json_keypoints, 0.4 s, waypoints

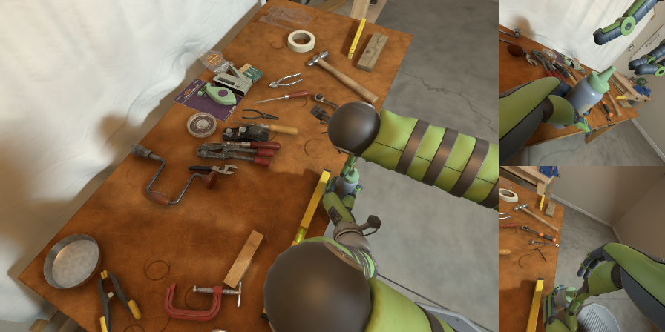R 589 260 262, 0 0 -100, 39 -92 0, 55, tips 16 6 146, 23 76 144, 6 76 144. L 592 222 119, 50 -76 -41, -83 -56 3, 12, tips 14 -31 149, 24 -62 143, 6 -56 141. Camera 285 574 862, 52 -12 -85, -27 -96 -3
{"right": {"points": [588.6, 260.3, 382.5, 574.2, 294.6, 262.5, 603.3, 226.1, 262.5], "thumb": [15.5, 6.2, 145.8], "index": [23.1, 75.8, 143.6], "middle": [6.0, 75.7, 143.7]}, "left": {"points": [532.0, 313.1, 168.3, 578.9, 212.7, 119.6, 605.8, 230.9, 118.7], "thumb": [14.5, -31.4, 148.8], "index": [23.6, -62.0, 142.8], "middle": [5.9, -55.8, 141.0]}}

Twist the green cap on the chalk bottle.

{"right": {"points": [585.8, 258.9, 341.7, 571.2, 293.4, 221.7, 600.6, 224.4, 221.7], "thumb": [15.3, 5.6, 145.6], "index": [23.1, 76.6, 143.8], "middle": [6.0, 75.6, 143.8]}, "left": {"points": [531.3, 310.4, 165.6, 582.5, 210.6, 121.9, 599.0, 221.8, 120.3], "thumb": [19.1, -61.6, 142.7], "index": [21.2, -45.1, 138.9], "middle": [6.1, -51.2, 139.0]}}
